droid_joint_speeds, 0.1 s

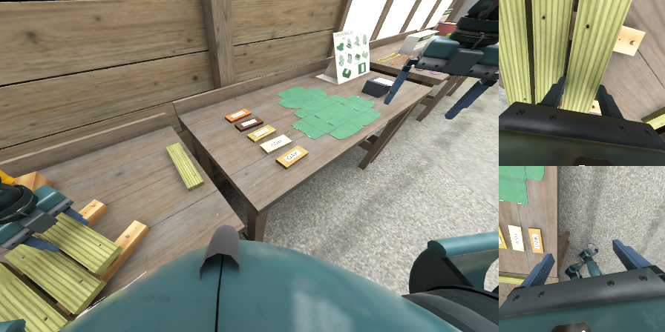R joints 122 72 -99 89 -79 111 -121, 421 -443 317, 1 1 -100, -64 -77 -1, 110. L joints 100 94 -109 123 84 -83 89, 315 410 95, -1 0 -100, 86 -51 -1, 58. Torso joints 336. Base. Camera 108 -10 503, 67 -8 -73, -12 -99 0

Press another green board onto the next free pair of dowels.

[0.00, 0.01, 0.00, 0.01, 0.00, 0.00, 0.00, 0.00, -0.14, 0.00, -0.10, 0.01, -0.19, 0.23, 0.05, 0.61, 0.000, 0.000, 0.000, 0.00]
